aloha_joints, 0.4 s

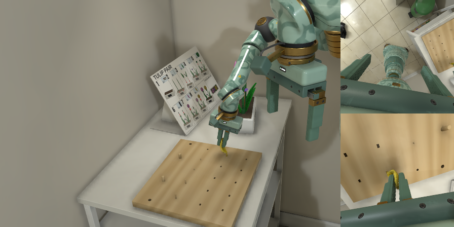R joints 71 82 -105 111 -139 66 -20, 340 -462 80, 13 -13 -98, 68 -71 18, 9. L joints 130 17 -107 84 161 -110 97, 446 64 471, 0 0 -100, 0 -100 0, 110. Torso joints 451. Base. Camera 826 552 817, -25 -85 -47, -94 33 -10
[2.272, 0.294, -1.866, 1.458, 2.814, -1.916, 1.690, 1.00, 1.237, 1.433, -1.832, 1.936, -2.419, 1.147, -0.354, 0.08, 0.451, 0.000, 0.000, 0.000]

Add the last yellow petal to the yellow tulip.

[2.277, 0.293, -1.865, 1.454, 2.821, -1.921, 1.691, 1.00, 1.357, 1.625, -1.725, 2.007, -2.304, 1.331, -0.663, 0.05, 0.449, 0.000, 0.000, 0.000]
